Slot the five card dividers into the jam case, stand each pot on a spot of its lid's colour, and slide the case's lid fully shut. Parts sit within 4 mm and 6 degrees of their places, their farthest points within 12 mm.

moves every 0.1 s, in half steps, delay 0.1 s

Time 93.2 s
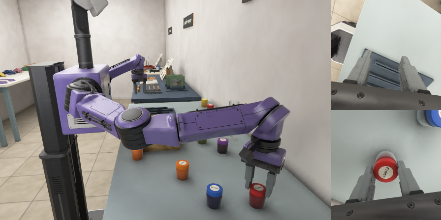C517 R565599380500600500423500564043e482554386 L456585621501600499592500539051e377561619

hold
L495500515
hold
hold
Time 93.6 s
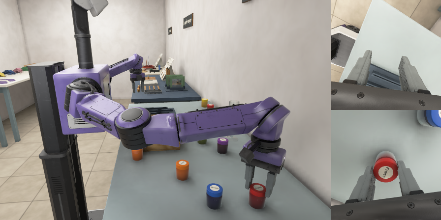C517 R565599380500600500423500564043e482554386 L454584627501600500591499541051e376561619

hold
R491474515
R482444529
R467414552
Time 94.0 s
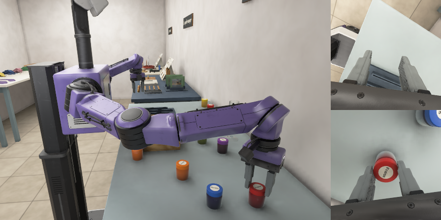C517 R565596382500600500423500564043e481553385 L454584627501600500591499541051e376561619

R453398571
R442398591e471472471
R436408602
R429434613
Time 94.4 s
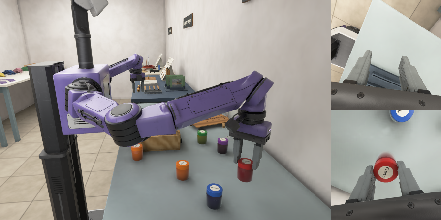C517 R558583392500600500423500564043e478549381 L454584627501600500591499541051e376561619

R422458621
R418480626
R415492630e486494486
R416498632e493498494
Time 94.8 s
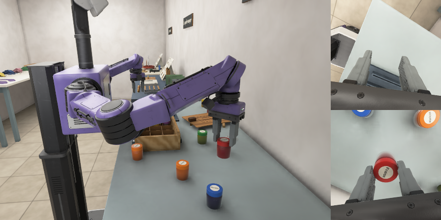C517 R546576411501600499423501564043e473546377 L454584627501600500591499541051e376561619

R414500634e501500502
R416500632
R414500632
R414498632
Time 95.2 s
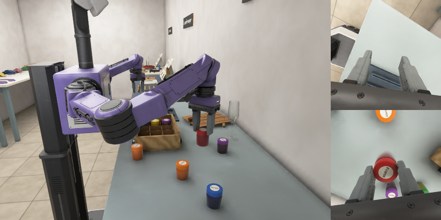C517 R531576434500600499423501564043e474545377 L454584627501600500591499541051e376561619

R414498634e535488529
R416498632e544486540
R416500632e549486547
R416500632e556486557
